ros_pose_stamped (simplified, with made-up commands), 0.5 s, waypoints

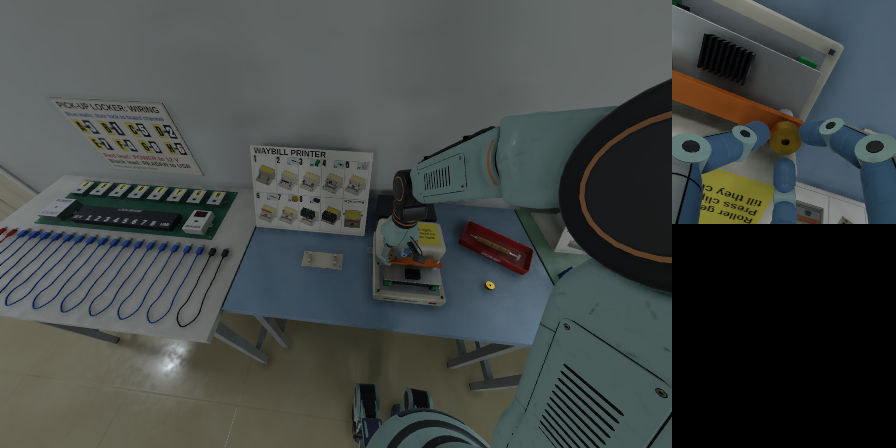R 402 89 139, 0 0 -100, 13 99 0, 27, tips 0 -21 147, 19 11 147, -18 11 147. Base. Camera 50 217 692, 63 6 -78, 9 -100 0
pose: {position: {x: 0.4019, y: 0.0885, z: 0.1392}, orientation: {x: 0.067, y: 0.998, z: 0.000, w: 0.001}}
gripper: {position: 0.0273}
thumb: {thumb_x: 0.0000, thumb_y: -0.0213, thumb_z: 0.1469}
index: {index_x: 0.0192, index_y: 0.0109, index_z: 0.1467}
middle: {middle_x: -0.0185, middle_y: 0.0112, middle_z: 0.1469}
base: {forward: 0.0000, left: 0.0000, turn_left: 0.000}

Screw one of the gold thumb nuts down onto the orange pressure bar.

pose: {position: {x: 0.4018, y: 0.0886, z: 0.1362}, orientation: {x: -0.468, y: 0.883, z: 0.001, w: 0.000}}
gripper: {position: 0.0275}
thumb: {thumb_x: 0.0000, thumb_y: -0.0208, thumb_z: 0.1469}
index: {index_x: 0.0198, index_y: 0.0112, index_z: 0.1467}
middle: {middle_x: -0.0186, middle_y: 0.0113, middle_z: 0.1469}
base: {forward: -0.0006, left: -0.0003, turn_left: 0.000}
